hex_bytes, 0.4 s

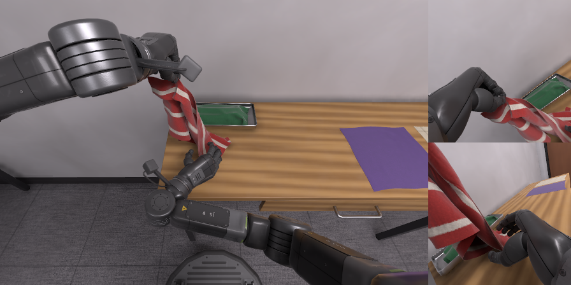R -41 492 354, -5 42 90, 94 -28 18, 50, tips 15 14 125, 21 79 126, 4 79 126, -12 79 122, -28 82 109. L -89 249 381, 8 90 42, -15 43 -89, 0, tips 14 -43 124, 20 -52 126, 2 -48 126, -13 -47 122, -28 -49 110. Base. Head 0 50. Camera 1379, 0 79 61, 100 0 0

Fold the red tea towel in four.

80480481280080080092A7FE85D8008007B18008007B38008007BE80080C7BE800800800800800800800FFC800800800800800800800800800800800800800800800800800800800800
